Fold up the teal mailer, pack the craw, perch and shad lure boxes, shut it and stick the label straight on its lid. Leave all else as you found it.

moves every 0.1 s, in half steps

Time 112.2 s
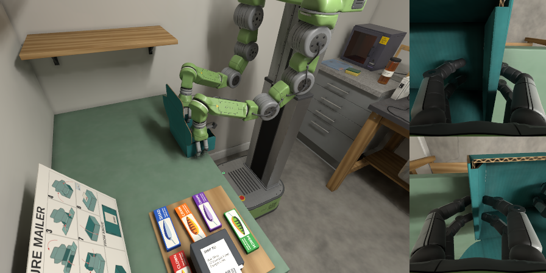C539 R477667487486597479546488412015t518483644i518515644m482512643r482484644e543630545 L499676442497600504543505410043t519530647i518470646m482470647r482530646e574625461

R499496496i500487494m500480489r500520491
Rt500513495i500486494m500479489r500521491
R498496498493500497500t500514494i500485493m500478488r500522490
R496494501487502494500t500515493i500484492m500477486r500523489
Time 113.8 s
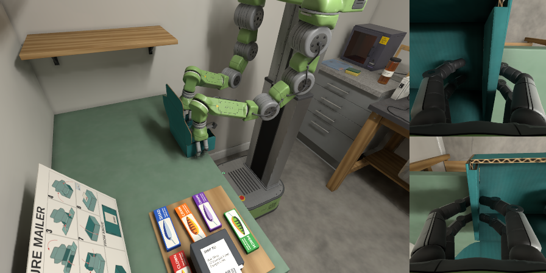C539 R477667487478597493546504411008t518486643i518510642m482509641r482486644e543630543 L499676442497600504543505410044t519530647i518470646m482469647r482530647e573625461

R498508500500500500500t500499500r500501499
R500502500497498507500
R502494500494498515500
R504484501490498526500 Lr500501500
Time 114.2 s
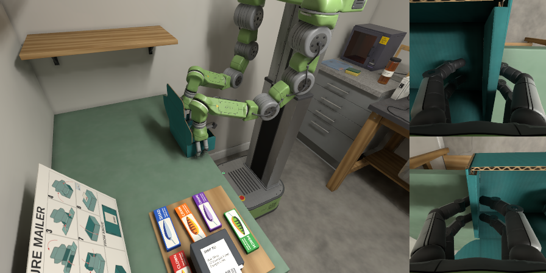C539 R477666488470595490546505412009t518485643i518510643m482510642r482485643e546631545 L499676442497600504543505410044t519530647i518470646m482469647r482530647e574625461

R504476501485498535500t500494503i500508504m500508505r500494503
R506478501484496541500t500498503m500505505r500493503
R508484501486492544500t500499503
R508488499488488546500t500502501 Lm500506500
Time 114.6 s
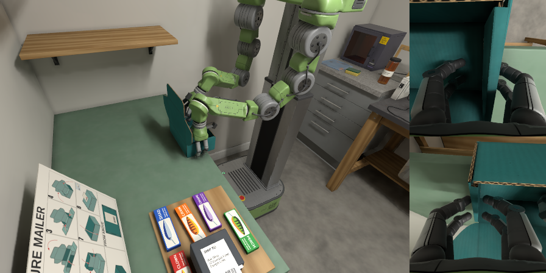C539 R479661488443579478548510413019t518483646i518517646m482515646r482479646e558634557 L499676442497600504543505410044t519530647i518470646m482469647r482530647e573625461

R506492499490488544500t500501500i500498500m500498500r500502500 Lr500501500
R504496497491490536500t500504498i500491497m500492497r500509498 Lr500501499
R502498498493492525500t500504500i500497500m500498500r500503500
R499498496496494515500i500497501m500497501r500503501 Lr500499500
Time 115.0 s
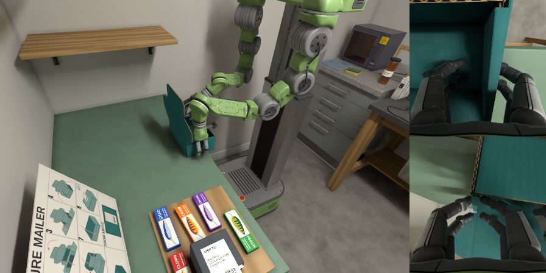C539 R480659488428562469551517416011t518486646i518513645m482511646r482484646e566634569 L499676442497600504543505410044t519530647i518470646m482470647r482531646e574625461

Rt500497501i500499502m500498502r500502502 Lm500506499
R497502496t500497500i500496500m500496500r500504500
Ri500495500m500494500r500505500
Ri500495500m500495500r500506500 Li500487504
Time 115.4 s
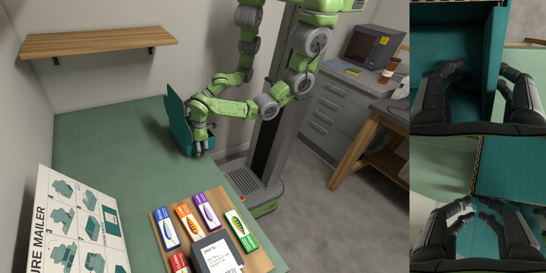C539 R480659488428561468551517416010t518483647i518509647m482507647r482488647e566634570 L499676442497600504543505410044t519529647i518469646m482474646r482529646e573625461

Ri500495500r500505500 Lt500501500m500501500r500501500
Ri500499500r500505500 Lm500499500
Rr500506500
Rt500504499i500494497m500494497r500505498 Lt500501500i500488504m500498501
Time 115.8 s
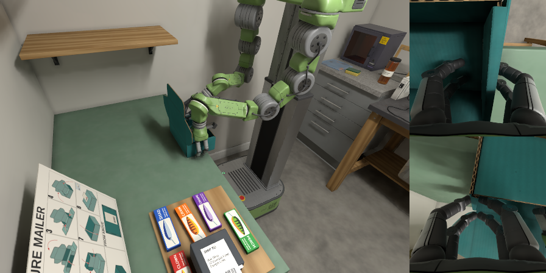C539 R480659488428561468551517416009t518483647i518508647m482506647r482492648e566634570 L499676442497600504543504410045t519530646i518469646m482474646r482530646e573625461

Rt500507498i500488495m500489495r500509495 Lm500497501
Rt500508497i500487494m500487494r500510494 Li500489504
Lm500496501
Ri500487494m500488494r500511495 Lm500495501
Rm500488494
Rt500507497i500486493m500487493r500512494 Li500490505m500494502r500501501
Lm500494502
R496508501499502504500i500486494 Li500491505m500493502
R497512505497504508500 Lm500493501
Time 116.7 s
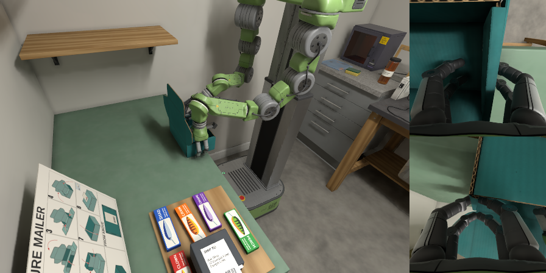C539 R480659488427560468551517415005t519485646i518506646m482503646r482492646e567634571 L499676442497600504543504410046t519530646i518468647m482472647r482530647e573625461

R497518505501506504500 Lm500493501
R494522503505506495500 Li500491504
R494526501509504491500 Li500492504
R492524501509504491500 Lr500502500
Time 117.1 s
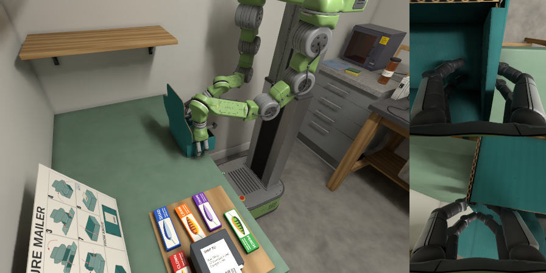C539 R480660488425560472548518414005t518486646i518507646m482503646r482492646e565635570 L499676442497600504544505410046t519530646i518468647m482469647r482530647e573625461

R492526503510504488500
R492530503510504488500
R492532503507504491500 Li500493504m500497501
R495530505505502493500 Lm500498501
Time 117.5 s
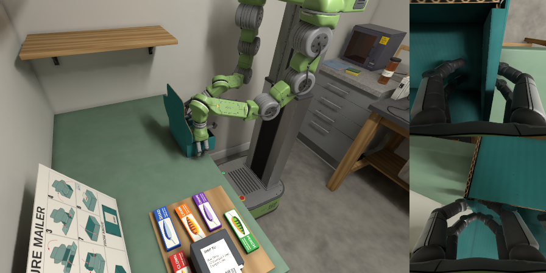C539 R479661487427564476546520413005t518485646i518507646m482503646r482492645e563635567 L499676442497600504544505410046t519530646i518468647m482468647r482531647e573625461

R495530505
Li500494504m500499500
Lr500499500
hold
Li500494504m500499500
R495524505501498496500
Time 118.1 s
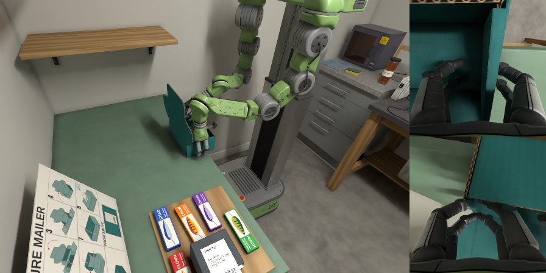C539 R479661487427564476546520414005t518485646i518507647m482503646r482492645e563635567 L499676442497600504544505410046t519530646i518469647m482468647r482531647e573625461

R494516503500496498500 Li500495504m500500501r500499499
R494510503498494500500
R494504501496494503500t500506498i500488495m500489495r500511496 Lt500499500i500498503m500501500r500498500
R494502501496496503500t500502499i500495498m500496498r500505498 L514524498491498493500t500496500i500505500m500506499r500495500
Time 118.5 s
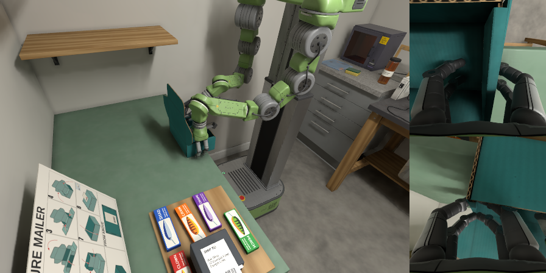C539 R479660488427562471549519415006t518486645i518507647m482503646r482492646e565635569 L499676442497600504544505410044t519530646i518469647m482469647r482529646e573625461

Rt500499500i500500499m500501500r500500499 L519504493491494493500t500489498i500516497m500516496r500485497
R492500499501500492500t500498500i500501500m500501500r500499499 L521490489491496493500t500482494i500528491m500527491r500475491
R492496499500504484500t500498501i500501500m500501500r500498500 L514478486492498497500t500474489i500540482m500536483r500465483
R494492501498506474500t500498500i500502500m500502500r500498500 L509478491t500504503i500494503m500493504r500508504
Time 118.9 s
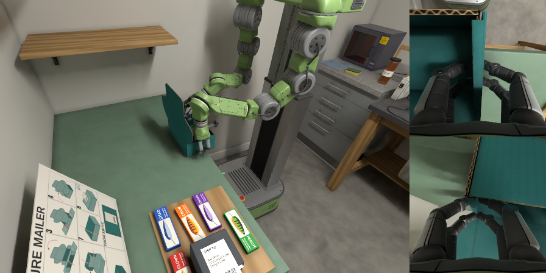C539 R478660487432568472549514414011t518483646i518510647m482505646r482490645e564635567 L502673440501600500547500412004t519511641i518491641m482491640r482511641e575625461

R494488501499508464500i500501500m500501500r500499500 Lt500513506i500484507m500484507r500514507
R492482501502508459500t500493500i500509499m500510500r500492500 Lt500514506i500482507m500482507r500516507
R493480505506508457500t500487500i500517499m500520500r500485501 Lt500505501i500492502m500492502r500506501
R497476508510506456500t500488501i500516500m500520500r500485501 Lt500500499i500500499m500499500r500500499
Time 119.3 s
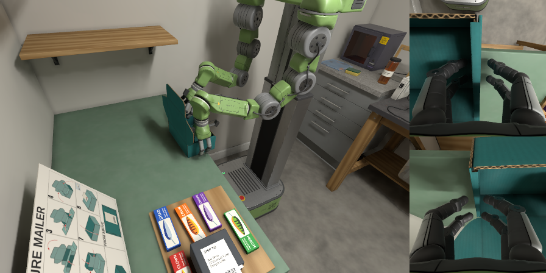C539 R477657488454586477546501411032t518473646i518521646m482518646r482480646e556634555 L503672439501600499546499411034t519525647i518474648m482475647r482525647e575624461

R502472514516502459500t500494501 Lt500498499m500502499r500497499
R504470516517500463500t500500501
R504472516518500467500t500502500r500498500 Li500501500
R504478512514500474500 Lm500501500
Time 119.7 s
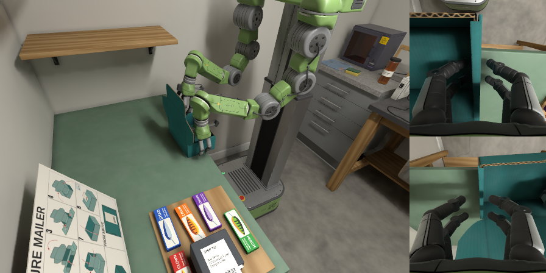C539 R478651491478597488546500411041t518471647i518528647m482528646r482473646e544627545 L503672439501600499546499411030t519523646i518477646m482476647r482523647e575624461

R503484508510500482500
R503492506507500489500t500501500
hold
hold
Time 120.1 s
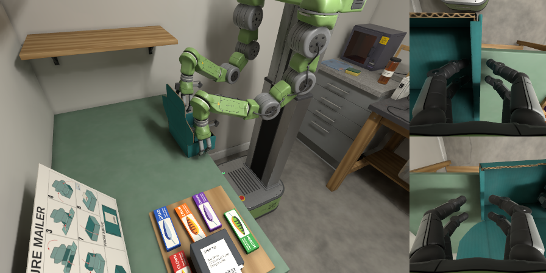C539 R478649492485599492546500411040t518472647i518528647m482528646r482472646e540622542 L503672439501600499546499411030t519523646i518477647m482477647r482523647e575624461

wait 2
R502500502
R505498503 L505498503
R505498503 L507498503
hold
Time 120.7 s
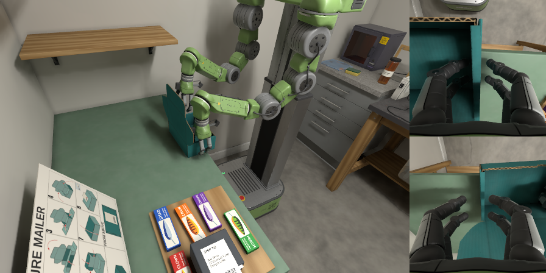C539 R479649493485599492546500411040t518472647i518528647m482528646r482472646e540622542 L503672440501600499546499411030t519523646i518477647m482477647r482523647e576624461

hold
hold
Re502494502 L502478502i500501500m500502500r500498500e498480500
L502454502500498502500t500499500m500501500r500499500e498474498
L504436501500496502500
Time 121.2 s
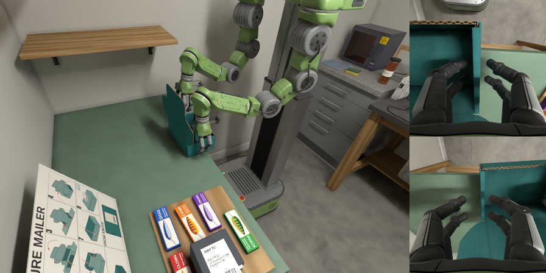C539 R478649493485599492546500411040t518472647i518528647m482528646r482472646e541621543 L503667440500600499547499412029t519523646i518478647m482478647r482522647e576621461

L505430503502496500500t500498500i500502500m500503500r500497500
L499438508t500496500i500505500m500505500r500494500
L495458511500498500500t500496500m500505500
L497480508t500496500i500505500m500505500r500495500
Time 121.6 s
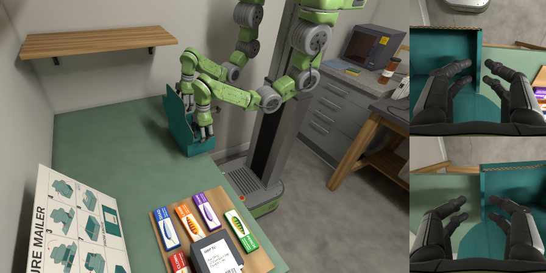C539 R479649493485599492546500411040t518472647i518528647m482528646r482472646e541622543 L503655441500600500549500413021t519519646i518481647m482482647r482517647e574615461

Lt500496500i500504500m500504500
L502498502t500497499i500505498m500505498r500494498
L502498500t500490496i500515494m500516494r500484493
Lt500496500i500504500m500504500r500495500
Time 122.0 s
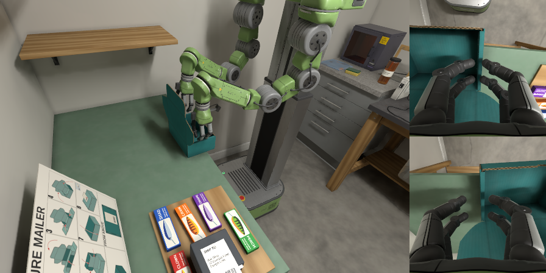C539 R478649493485599492546500411040t518472647i518528647m482528646r482472646e541621543 L503654442500600500549500413007t519513645i518489644m482490645r482509644e574615461

Lt500499502i500500502m500501502
Lt500500502i500498503m500500502r500501502
Lt500497501i500502501m500503501r500497501
Lt500495500i500504500m500504500r500496500
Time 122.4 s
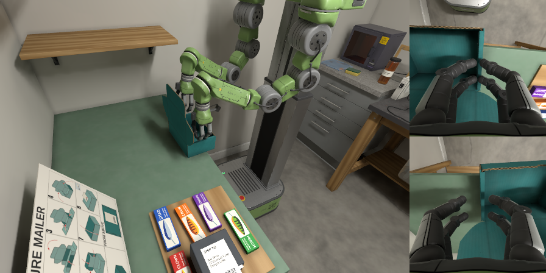C539 R478649493485599492546500411040t518472647i518528647m482528646r482472646e541622543 L503654442500600500549500413003t519510646i518491646m482492647r482508646e574615461

Lt500495500i500504500m500504500
Lt500496498i500505498m500507497r500494497
L502500502t500487493i500520490m500521489r500479489
L502510502t500484491i500524487m500525486r500474486
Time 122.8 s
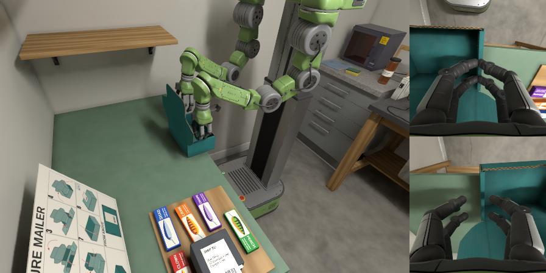C539 R479649493485599492546500411040t518472647i518528647m482528646r482472646e541622543 L503654442500600500549500413000t519505646i518495646m482495646r482505646e574615461

L502520502t500491496i500513494m500515493r500485493
L502522500t500499499i500502499m500505498r500496498
L504520499m500504498
L504526501r500497499
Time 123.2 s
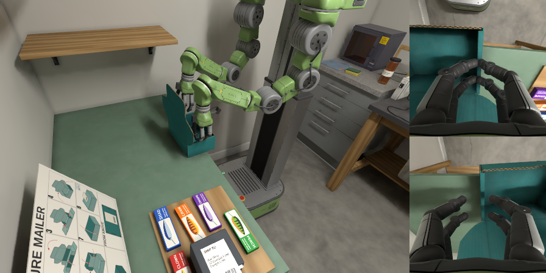C539 R479649493485599492547500411040t518472647i518528647m482528646r482472646e541621543 L503657441499600499549500413000t519506645i518493646m482492647r482503644e574617461

L504530501t500495498i500508496m500512495r500493498
L502530502t500494498i500510495m500514494r500492498
L503530504t500496499i500509496m500512494r500494499
Lt500497500i500508497m500511495r500495500
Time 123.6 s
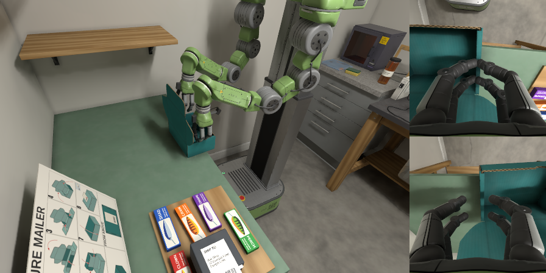C539 R479649493485598492547500411040t518472647i518528647m482528646r482472646e541621543 L503657441499600499549500413000t519505644i518493646m482492647r482502643e574617461

Lm500510495r500496500
Lt500496500m500512495r500495500
hold
L505526503
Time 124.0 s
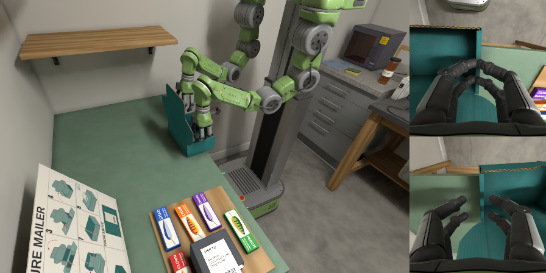C539 R479649493485599492546500411040t518472647i518528647m482528646r482472646e541622543 L503657441499600499549500413000t519504645i518492646m482491647r482501643e574617461

L503510504
L503492506
L501488508i500510496m500513495r500494499
L499490508t500495497i500511495m500514494r500492497
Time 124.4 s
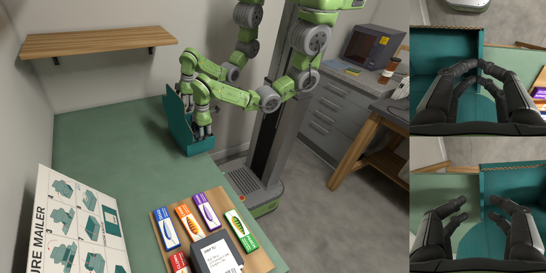C539 R478650493485599492546500411040t518472647i518528647m482528646r482472646e540622543 L502656442500600500549500413000t519505646i518493646m482492648r482503645e574615461

L501498506t500494497i500512495m500515493r500490496
L503508504t500493496i500513494m500516492r500489495
L502516502t500492496i500514494m500517492r500487494
L502520500t500491496i500515493m500519491r500486494
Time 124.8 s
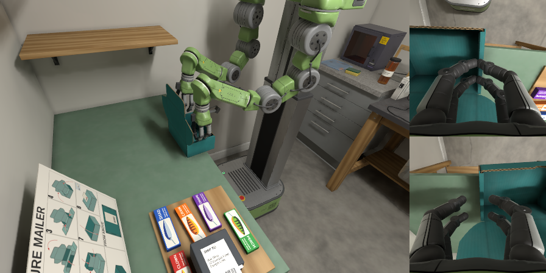C539 R479649493485599492547500411040t518472647i518528647m482528646r482472646e541621543 L503656442500600499549500413000t519504645i518493646m482492647r482503645e574616461

L502526500t500491496i500516492m500520490r500485493
L504532501t500491496i500518491m500521489r500484492
L504536501t499490496i500519490m500523488r500484491
L504540501i500521489m500524487r500483491
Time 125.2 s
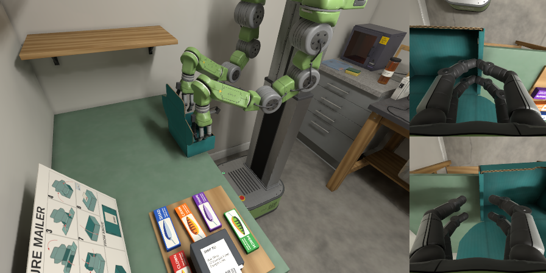C539 R479649493485598492547500411040t518472647i518528647m482528646r482472646e541621543 L503657442499600499549500413000t519502643i518493646m482492648r482501644e574616461

L504540501t499490496i500522488m500525486r500482490
Lt499489496i500524487m500527485r500481490
Li500525486m500528484r500481489
Lt499488495i500526485m500529483r500480488
Lt499487495i500527485m500530483r500479488
Li500528484m500531482r500478487
L503536504t499486494i500529483m500532480r500477486
L503524504t499485493i500530482m500534479r500476485
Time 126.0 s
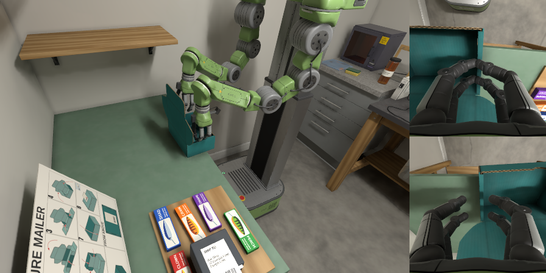C539 R479649493485598492546500411040t518472647i518528647m482528646r482472646e541622543 L503657442500600499549500413000t519502642i518493646m482492648r482500644e573616461

L501510504
L498498502t500486493i500528483m500532481r500477486
L498488502t500487493i500527484m500530482r500478487
L500486502t500494496i500517490m500520488r500488492
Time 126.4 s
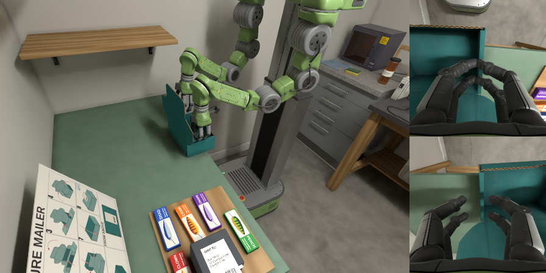C539 R478650493485599492546500411040t518472647i518528647m482528646r482472646e540622543 L502656442501600500549500413000t519503644i518493646m482492648r482501644e573615461

Lt500508501i500499498m500501496r500507500
Lt500518502i500485500m500487499r500520502
Lt500517502i500483501m500485500r500520503
hold
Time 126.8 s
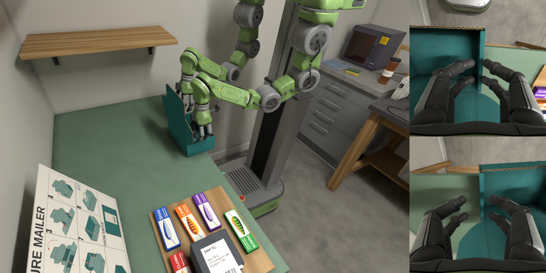C539 R479649493485599492546500411040t518472647i518528647m482528646r482472646e541621543 L502655442500600500549500413020t519519646i518483646m482483646r482517646e574615461

Li500494501
Lr500502500
L502502500i500501500m500501500r500499500
L505516495t500499500i500501500m500501500r500499500
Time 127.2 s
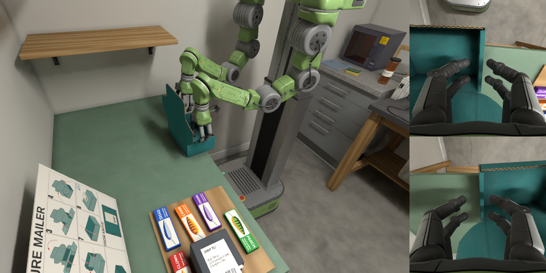C539 R478649493485599492546500411040t518472647i518528647m482528646r482472646e541621543 L502655442500600500549500413029t519523646i518478647m482477646r482523647e574615461

L509530491t500498500i500503500m500502500r500497500
L507538493i500503499m500503499r500497499
L504540497t500494498i500509497m500510497r500490497
L502538502t500496500i500504500m500504500r500496500
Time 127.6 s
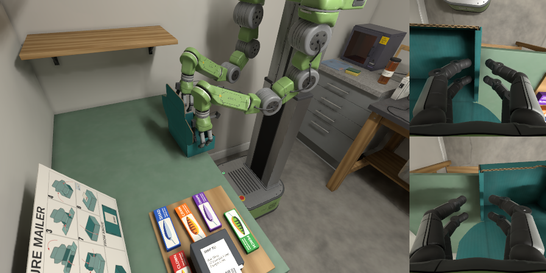C539 R479649493485599492546500411040t518472647i518528647m482528646r482472646e541621543 L503663440500600500549500413022t519520646i518482645m482482645r482518646e575619461

L500532502t500497501i500502501m500502501r500497501
L500518502t500498502i500501502m500501502
L502504502t500499500i500503500m500503500r500497500
Lt500491497i500513496m500513496r500487496
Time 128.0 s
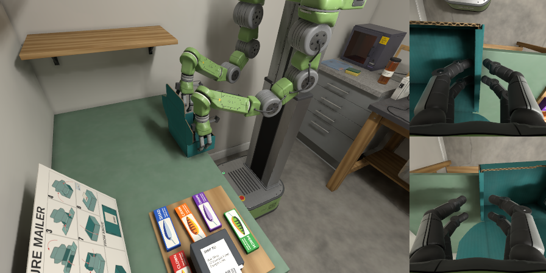C539 R478649493485599492546500411040t518472647i518528647m482528646r482472646e541621543 L503668441500600500549500413015t519516647i518485647m482485647r482515646e576621461

Lt500497499i500503499m500503499r500498499
Lt500494498i500507497m500507497r500493497
Lt500490496i500514494m500514494r500485493
Lt500487494i500519490m500519490r500480490
Li500518491
Lm500518491r500482491
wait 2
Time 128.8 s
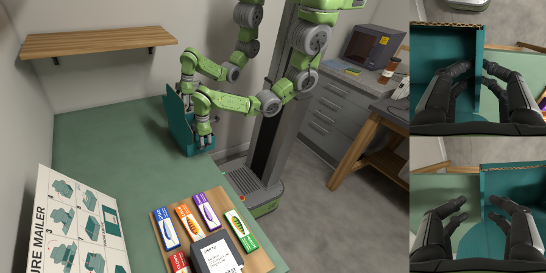C539 R478649493485599492546500411040t518472647i518528647m482528646r482472646e541622543 L503668441500600500549500413004t519511645i518490645m482490645r482510645e576621461

B503503500
B511510500
B522521500
B531530500
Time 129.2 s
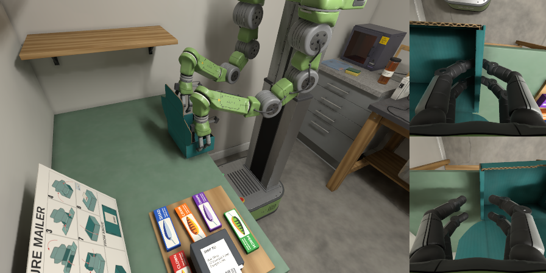C539 R477649489485598491546499411040t518472647i518528647m482528646r482472646e538622537 L501667436500600499549499413004t519511645i518490645m482490645r482510645e573621455

B538537500
B541539500
B540538500
B533532500
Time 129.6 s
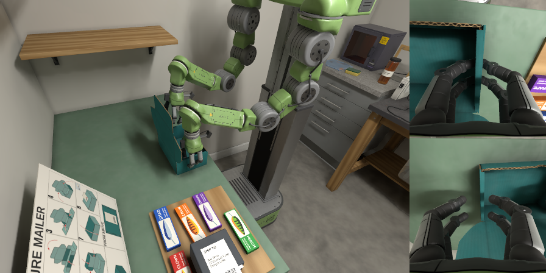C539 R468650463485599493547500411040t518472647i518528647m482528646r482472646e530621514 L492668411500600500549500413004t519511645i518490645m482490645r482510645e565621433

B525524500
B514513500
hold
hold
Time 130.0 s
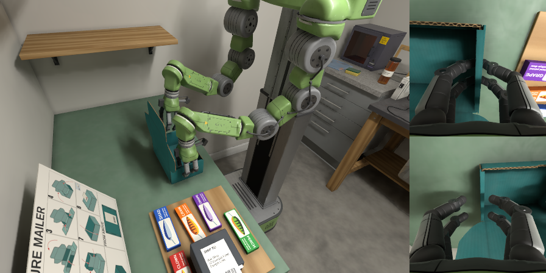C539 R465650454485599493546500411040t518472647i518528647m482528646r482472646e527622505 L489668402500600500549500413004t519511645i518490645m482490645r482510645e562621424

hold
hold
hold
hold
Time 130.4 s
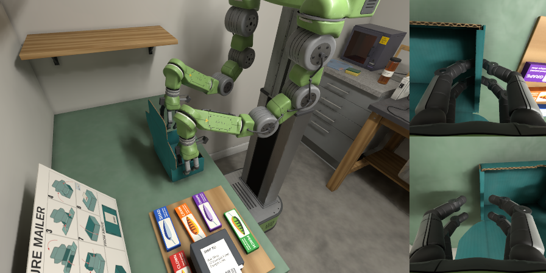C539 R465649456485599492547500411040t518472647i518528647m482528646r482472646e527621505 L490668404500600500549500413004t519511645i518490645m482490645r482510645e562621424

hold
hold
hold
hold
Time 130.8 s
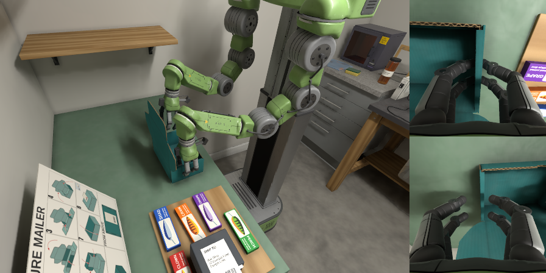C539 R465649455485599492546500411040t518472647i518528647m482528646r482472646e527622505 L489668403500600500549500413004t519511645i518490645m482490645r482510645e562621424

L480498503500502500500
L458500504500504500500
L443500508500504500500
L435498509500504500500
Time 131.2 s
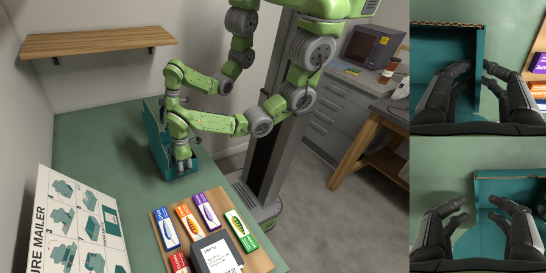C539 R465649455485599492546500411040t518472647i518528647m482528646r482472646e527622505 L482668404501600500547500412004t519511645i518490645m482490645r482510645e555619423

L443498508500506502500
L459498508t500491496i500513494m500514494r500487494
L480496505t500497499i500505498m500505498r500495498
Lt500501500i500499500m500499500r500501500
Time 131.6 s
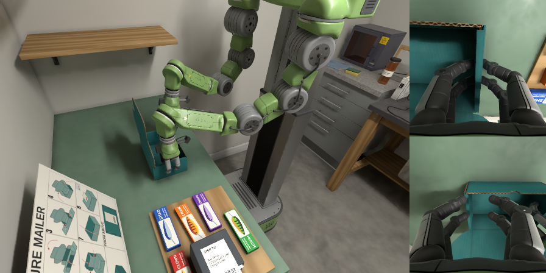C539 R465650455485599492546500411040t518472647i518528647m482528646r482472646e527622505 L472668405500600500545500411005t519511645i518490645m482490645r482511645e546616422

Lt500501500i500499500m500499500r500501500
Lt500502500i500498500m500499500r500501500
L502500500t500502500i500498500m500498500r500502500
Lt500506500i500494500m500494500r500506500
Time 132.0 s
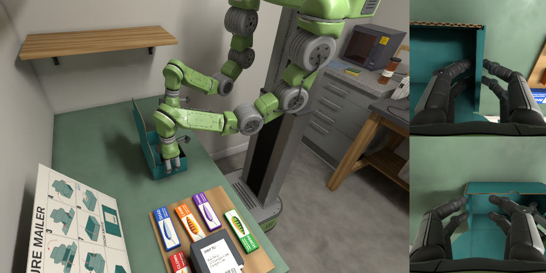C539 R465649455485599492546500411040t518472647i518528647m482528646r482472646e527622505 L472668405500600500545500411010t519514645i518488645m482487645r482513645e546616422

Lt500511501i500488501m500488501r500512501
Li500489501m500489501r500511501
Lt500506501i500492501
hold
